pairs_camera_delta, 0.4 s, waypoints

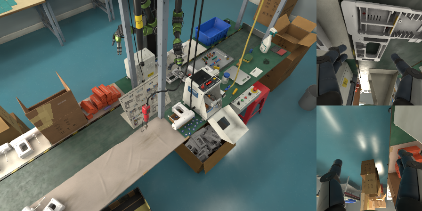R -388 -522 1925, -26 69 68, 53 68 -50, 126, tips 0 -75 146, 12 74 147, -12 74 147. L 152 -321 2003, -30 74 61, 64 63 -44, 103, tips 0 61 145, 12 -60 146, -12 -60 146. Base. Camera 2251, 0 -58 -81

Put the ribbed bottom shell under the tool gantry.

R: position x=+0 y=+0 z=+0 rotation rx=-0.1 ry=+0.0 rz=+0.0 thumb thumb_x=+0 thumb_y=+0 thumb_z=+0 index index_x=+0 index_y=+0 index_z=+0 middle middle_x=+0 middle_y=+0 middle_z=+0 | L: position x=+2 y=+28 z=+31 rotation rx=-0.4 ry=+0.3 rz=+0.4 grip=+1 thumb thumb_x=+0 thumb_y=+0 thumb_z=+0 index index_x=+0 index_y=+0 index_z=+0 middle middle_x=+0 middle_y=+0 middle_z=+0 | base forward=+0 left=+0 turn_left=+0.0
